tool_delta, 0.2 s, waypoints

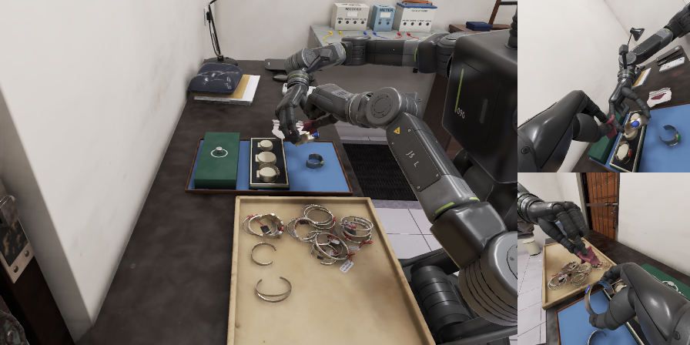R 131 422 816, 38 75 -54, -73 -12 -67, 65, tips 15 7 125, 24 87 126, 6 88 125, -10 42 57, -22 42 52. L 137 347 741, -33 82 47, 47 57 -67, 0, tips 16 -38 125, 16 -54 126, 6 -45 63, -10 -43 56, -22 -42 51. Base. Camera 543, 1 55 83, 100 -2 0

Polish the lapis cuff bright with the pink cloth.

R498504469496526498486t501517499i499491500m500490499r500500500l501499500 L526467527500500500501t501479492i504521491m500500500r500500500l500500500 B500500500
